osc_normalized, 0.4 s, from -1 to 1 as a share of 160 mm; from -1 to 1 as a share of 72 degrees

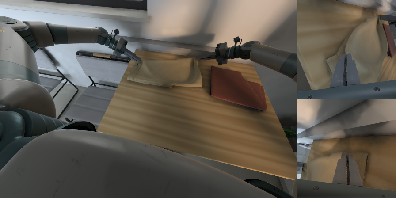R 815 -135 46, 29 78 -55, 14 -60 -78, 4. L 671 268 42, 19 -78 -60, -12 -63 77, 4. Base. Camera 121 21 502, 49 15 -86, 30 -95 0

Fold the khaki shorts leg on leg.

[0.016, 0.003, -0.051, 0.009, 0.041, -0.035, 0.92, 0.007, -0.001, -0.023, -0.006, 0.038, 0.028, 0.99, 0.000, 0.000, 0.000]
